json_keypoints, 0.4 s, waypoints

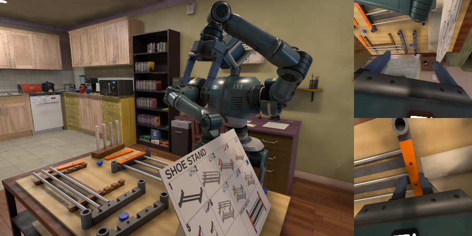R 475 111 72, 0 0 -100, -3 100 0, 33. L 557 100 420, 29 -18 -94, 35 93 -7, 110. Base. Camera 1092 443 436, -77 -60 -20, -62 79 0
{"right": {"points": [474.6, 111.4, 192.0, 475.9, 84.8, 72.0, 474.2, 137.8, 71.9]}, "left": {"points": [522.9, 121.4, 533.3, 580.3, 160.4, 415.8, 534.5, 39.1, 425.1]}, "base": [0.0, 0.0, 0.000]}

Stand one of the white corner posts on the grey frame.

{"right": {"points": [490.9, -27.3, 242.9, 483.9, -53.5, 123.1, 497.3, -2.2, 122.8]}, "left": {"points": [522.8, 121.2, 533.3, 580.2, 160.3, 415.8, 534.5, 39.0, 425.0]}}
